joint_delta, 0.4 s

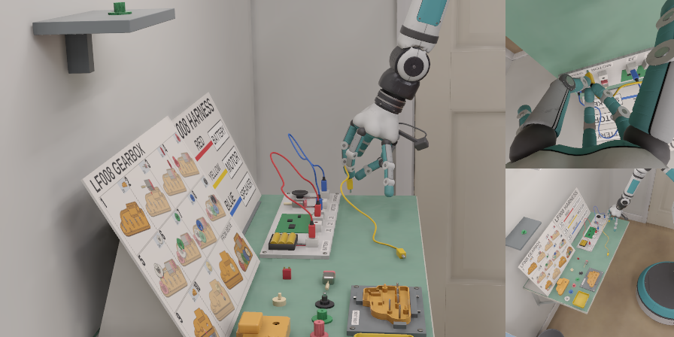R joints 22 47 115 -17 -8 -6, 582 -203 79, 42 -13 -90, 91 5 41, 6, tips 0 -11 147, 113 -37 129, 7 8 146, -7 9 147, -113 -37 129. Torso joints 778. Camera 1033 1455 521, -14 -96 -24, -99 15 -4

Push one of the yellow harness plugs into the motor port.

R479530500618350570496t500500500i500500500m494500498r507500498l500500500
